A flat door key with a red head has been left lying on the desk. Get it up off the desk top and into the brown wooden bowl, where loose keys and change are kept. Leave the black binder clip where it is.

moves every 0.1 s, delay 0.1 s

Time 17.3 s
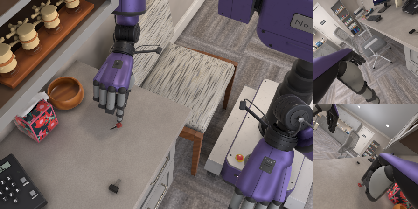C554 R460790449490587451482450415000t537578640i530584718m511576630r482570616l461568604e482643579 L566776363500600500547500588168t526519716i537318718m507317719r478316713l451319680e683764370

hold
R500499501
hold
hold
R499504501
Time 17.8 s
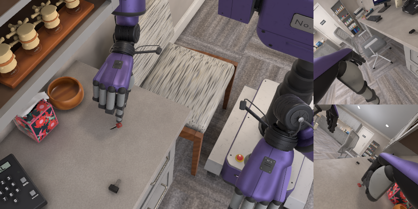C554 R459790449490586451482450415000t537578640i530584718m511576630r482570616l461568604e482644579 L566776363500600500547500588168t526519716i537318718m507317719r478316713l451319680e683765370

R498509502
R497513502
R498513502
R499511502
R500508502
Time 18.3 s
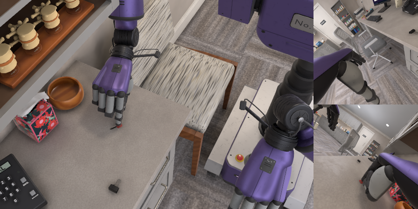C554 R458796449490587451482450415000t537578640i530584718m511576630r482570616l461568604e479648579 L566776363500600500547500588168t526519716i537318718m507317719r478316713l451319680e683765370

R500505501e490511490
R500504502i500498499
hold
Ri500499500
Ri500501501
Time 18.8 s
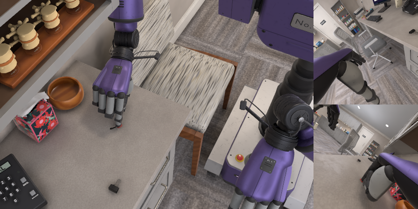C554 R458798449490586450482449416000t537578640i530585718m511576630r482570616l461568604e477651578 L566776363500600500547500588168t526519716i537318718m507317719r478316713l451319680e683764370

Ri500499500
Ri501497499
R502503505i501496499
R505503510
R508503516
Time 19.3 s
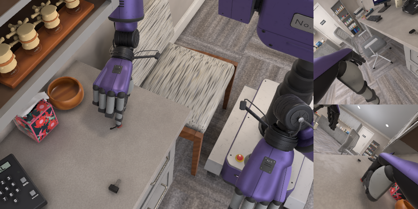C554 R458798450490586450482449416000t537578640i530586719m511576630r482570616l461568604e477651578 L566776363500600500547500588168t526519716i537318718m507317719r478316713l451319680e683764370

R509503520i500496499
R510504521i500496499e499501498
R510504521e499500496
R511503521
R510503522
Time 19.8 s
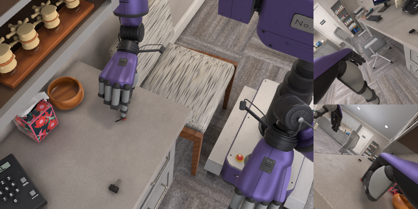C554 R462798459489586449482448416000t537578640i530585718m511576630r482570616l461568604e480648581 L566776363500600500547500588168t526519716i537318718m507317719r478316713l451319680e683765370

R511504522i500497499
R510504521
R510504521e499499496
R511504522e499499495
R510504522e499499496
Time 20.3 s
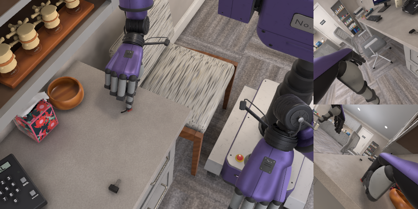C554 R468798471489586449482448416000t537578640i530584718m511576630r482570616l461568604e483645584 L566776363500600500547500588168t526519716i537318718m507317719r478316713l451319680e683764370

R510504521
R510504521
R510504522
R510504521i501495498
R510504520
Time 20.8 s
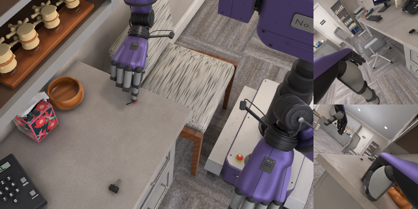C554 R473798482489586449482448416000t537578640i530585718m511576630r482570616l461568604e486642586 L566776363500600500547500588168t526519716i537318718m507317719r478316713l451319680e683764370

R508504517e498500494
R506504514i500495499
R504504510
R503503507i501492497
hold
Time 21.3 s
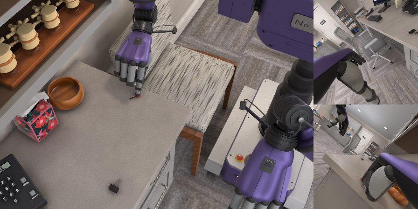C554 R476798488489586449482448416000t537578640i530584718m511576630r482570616l461568604e487640586 L566776363500600500547500588168t526519716i537318718m507317719r478316713l451319680e683764370

R501504503
Ri500498499
hold
R501504504i500499500
R503504507
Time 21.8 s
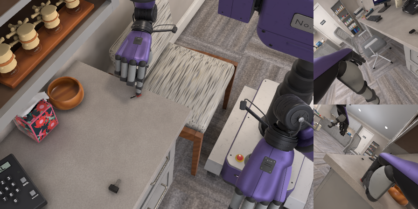C554 R476798488490586450482449416000t537577640i530582717m511576630r482570616l461568604e488639586 L566776363500600500547500588168t526519716i537318718m507317719r478316713l451319680e683764370

R506504511
R508504514
R508504515i500496499
R506504513
R504503509
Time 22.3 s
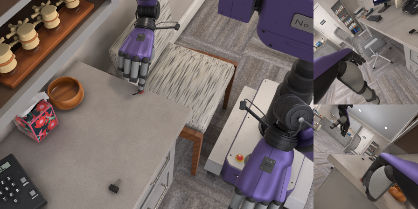C554 R479798494489586450482449416000t537578640i530585718m511576630r482570616l461568604e488639587 L566776363500600500547500588168t526519716i537318718m507317719r478316713l451319680e683764370

R502501505i501494498
R501498503i501493498
R501494503499500500500i501493498
R501490504497500501500i500496499e498502499
R502488507494500501500i500502501e496506503
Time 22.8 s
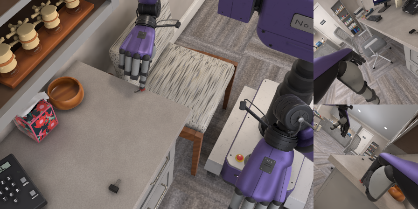C554 R480796496489585449482448417000t537577640i531579716m511576630r482570616l461568604e490637588 L566776363500600500547500588168t526519716i537318718m507317719r478316713l451319680e683764370

R503488510492500501500i499504501
R502491511492500501500i499503501
R502493509493499501500
R501497505
R500499502499500500500
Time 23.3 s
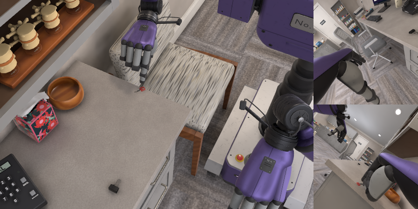C554 R480790499487578438484437424000t537578640i530584718m511576630r482570616l461568604e489640592 L566776363500600500547500588168t526519716i537318718m507317719r478316713l451319680e683764370

hold
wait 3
R501500501
R502500502
hold
hold
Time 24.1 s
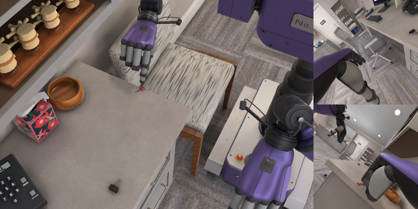C554 R481790499487578438484437424000t537578640i530584718m511576630r482570616l461568604e489641593 L566776363500600500547500588168t526519716i537318718m507317719r478316713l451319680e683764370

hold
Ri500501500
Rt499500513i499515504m500500507r500500501
Rt496486551i498543508m498507537r500497522l501497509
Rt492445574i501569506m496545573r498518567l501500546
Rt492414556i504571499m497588574r496581591l495543580
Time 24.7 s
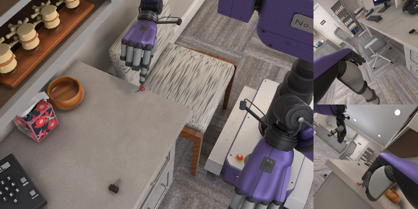C554 R481790499487578438484437424000t535576663i529600722m510576645r482568623l461567607e489641593 L566776363500600500547500588168t526519716i537318718m507317719r478316713l451319680e683764370

Rt495428521i503553493m498584542r497609565l487594567
Rt498461498i506531493m500550510r499573523l488600523
Rt499485497i505515496m500524500r500530498l499555495
Rm500513500r500515497l502521492
Rl501512494
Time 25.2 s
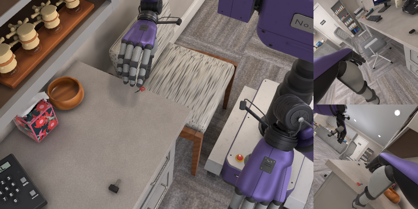C554 R481790499487577438484437424166t527484717i536676720m507676719r479671715l450669686e489641593 L566776363500600500547500588168t526519716i537318718m507317719r478316713l451319680e683764370

Rt500502501i500499500m500499500r500504499l499507496
Rt500502501i500498501
R501501502t500504502i500497501m500496500r500496500l500499501
Rt500506501i500502499m500501500
R500501502t500512503i500498501m500500501r500496500l500497502
